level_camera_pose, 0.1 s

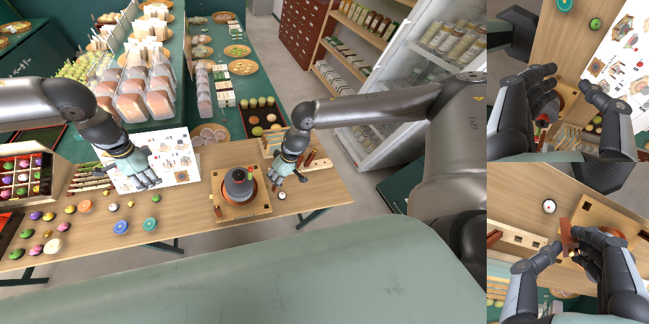R 148 600 313, -5 100 -4, -77 -7 -63, 17, tips 0 -16 145, 23 13 145, 0 19 147, -23 12 145. L -321 495 265, 1 100 -1, -52 1 86, 31, tips 0 25 145, 23 -24 146, 0 -24 146, -23 -23 146. Base. Camera 803, 0 83 55, 100 0 0
R537650328495600496423493437017t500500500i500500500m500500500r500500500 L420624316501600499448501586031t500500500i500500500m500500500r500500500 B500500500

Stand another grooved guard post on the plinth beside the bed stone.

R532652320493600496410492457003t500505498m500494498 Lr500501500
